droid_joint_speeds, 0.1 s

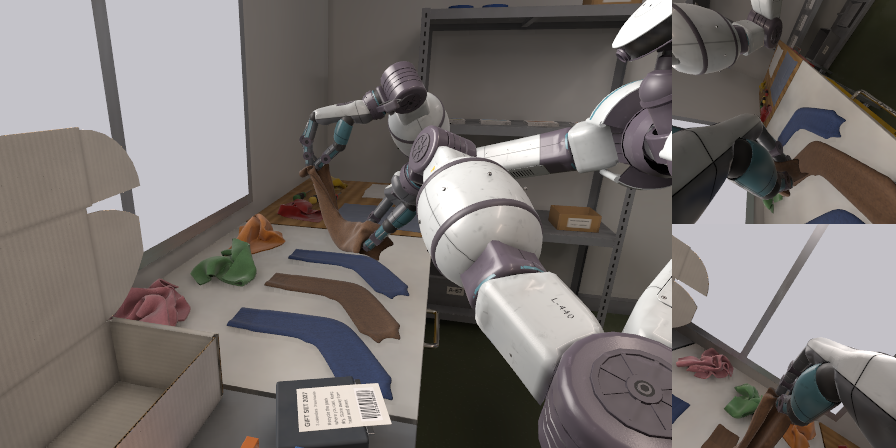R joints 98 30 -49 115 26 -96 54, 802 -50 1103, 37 1 -93, 93 1 37, 0, tips 22 51 151, 29 69 155, 6 65 152. L joints 87 50 -52 132 57 -68 -21, 649 78 969, 56 8 -82, -15 99 0, 0, tips 21 -48 154, 34 -62 155, 6 -61 154. Torso joints 375. Base. Camera 538 893 1273, 21 -93 -31, -97 -23 1

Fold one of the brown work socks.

[-0.10, 0.06, 0.07, -0.15, 0.23, -0.01, -0.09, 1.00, 0.000, 0.000, 0.000, 0.000, 0.000, 0.000, 0.000, 0.000, 0.000, 0.10, -0.05, 0.05, -0.09, 0.57, -0.15, -0.02, 1.00, 0.000, 0.000, 0.000, 0.000, 0.000, 0.000, 0.000, 0.000, 0.000, 0.000, 0.000, 0.000, 0.00]
